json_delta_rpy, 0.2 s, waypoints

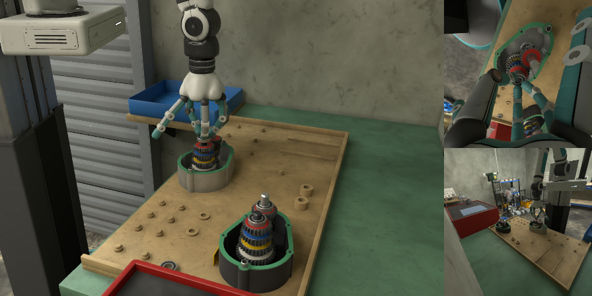R 426 -114 144, 0 0 -100, 74 -67 0, 14, tips 0 -15 146, 113 -37 129, 9 12 146, -9 12 146, -112 -37 129. Base. Camera 527 -1002 527, -6 90 -43, 100 6 0

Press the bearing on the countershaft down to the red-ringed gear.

{"arm": {"position": {"x": -2.0, "y": -0.1, "z": -18.0}, "rotation": {"roll": 0.2, "pitch": -0.1, "yaw": 0.0}, "grip": 0.10, "thumb": {"thumb_x": 0.0, "thumb_y": -0.3, "thumb_z": 0.3}, "index": {"index_x": 0.2, "index_y": 0.2, "index_z": -0.3}, "middle": {"middle_x": -0.4, "middle_y": -0.5, "middle_z": -0.1}, "ring": {"ring_x": 1.0, "ring_y": 1.0, "ring_z": 0.0}, "little": {"little_x": 0.1, "little_y": 0.2, "little_z": 0.4}}, "base": {"forward": -0.2, "left": -0.9, "turn_left": 0.0}}
